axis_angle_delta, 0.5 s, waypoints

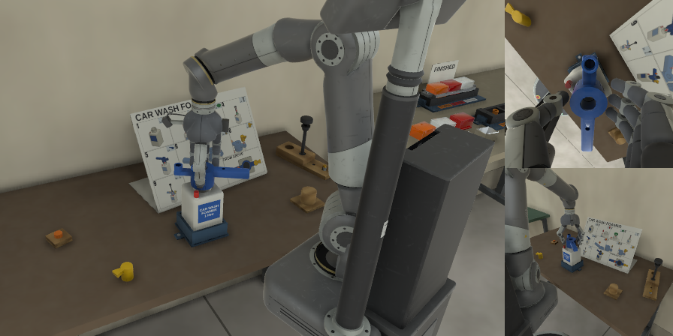R 494 37 203, 0 0 -100, 66 -75 0, 71, tips 0 -48 176, 30 47 178, 0 46 178, -30 45 178. Base. Camera -362 815 911, 56 -64 -52, -73 -69 6

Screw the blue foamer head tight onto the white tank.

position: 0.0 0.0 1.9; rotation: -0.01 -0.01 1.00 1.2; gripper: 6.8; thumb: 0.0 0.2 0.0; index: 0.0 -0.1 0.0; middle: 0.0 -0.2 0.0; ring: 0.0 0.0 0.0
base: 0.0 0.0 0.0
